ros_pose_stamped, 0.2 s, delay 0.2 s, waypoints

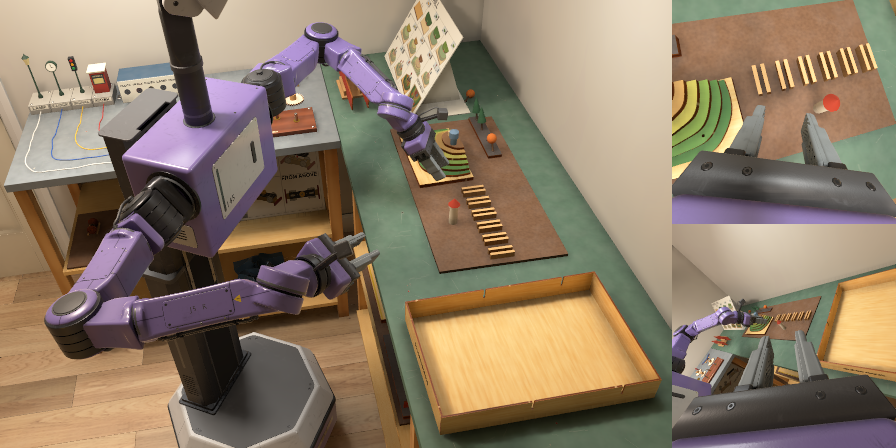R 504 -215 1215, 32 90 -31, 81 -42 -40, 30. L 491 364 967, 57 7 -82, 11 -99 0, 48. Base. Camera 832 -1015 2053, -32 67 -67, 92 38 -6
right_pose: {position: {x: 0.5042, y: -0.2147, z: 1.2149}, orientation: {x: -0.744, y: -0.313, z: -0.397, w: 0.436}}
right_gripper: {position: 0.0296}
left_pose: {position: {x: 0.4909, y: 0.3640, z: 0.9674}, orientation: {x: -0.953, y: -0.053, z: -0.297, w: 0.019}}
left_gripper: {position: 0.0476}
base: {forward: 0.0000, left: 0.0000, turn_left: 0.000}

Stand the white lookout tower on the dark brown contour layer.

right_pose: {position: {x: 0.5047, y: -0.2143, z: 1.2151}, orientation: {x: -0.746, y: -0.314, z: -0.396, w: 0.434}}
left_pose: {position: {x: 0.5189, y: 0.2955, z: 0.9594}, orientation: {x: -0.958, y: 0.035, z: -0.284, w: -0.012}}
